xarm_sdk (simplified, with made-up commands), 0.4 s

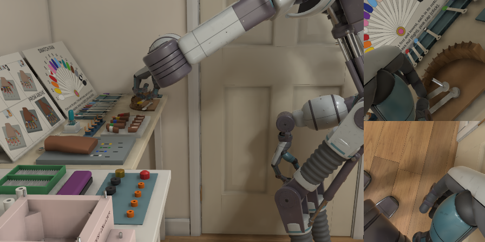R 166 -155 446, -62 -13 -77, 75 17 -63, 37, tips 21 29 153, 30 87 155, 6 87 154. L 685 230 820, -3 22 -98, -94 -34 -5, 0, tips 24 -45 134, 27 -69 136, 9 -54 86. Base. Camera -383 1488 1204, 55 -79 -28, -82 -57 -2
right.set_servo_cartesian([166.3, -155.3, 445.9, -140.7, -0.7, 102.4])
right.set_gripper_position(267)
right.move_thumb(21.3, 29.2, 153.3)
right.move_index(29.7, 86.9, 154.6)
right.move_middle(6.0, 87.0, 154.4)
left.set_servo_cartesian([684.6, 230.2, 819.7, -177.0, 12.5, -69.5])
left.set_gripper_position(0)
left.move_thumb(24.0, -45.1, 133.7)
left.move_index(27.2, -68.8, 136.0)
left.move_middle(8.8, -54.0, 85.9)
base.move(0.0, 0.0, 0.0)

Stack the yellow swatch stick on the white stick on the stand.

right.set_servo_cartesian([166.3, -155.3, 445.8, -140.7, -0.7, 102.4])
right.set_gripper_position(264)
right.move_thumb(21.5, 29.2, 153.3)
right.move_index(29.6, 86.9, 154.0)
right.move_middle(6.0, 87.1, 154.4)
left.set_servo_cartesian([685.0, 229.5, 802.4, -176.2, 19.1, -70.1])
left.move_thumb(24.3, -47.0, 132.7)
left.move_index(27.4, -66.5, 134.7)
left.move_middle(8.8, -54.0, 85.8)
base.move(0.0, 0.1, 0.0)
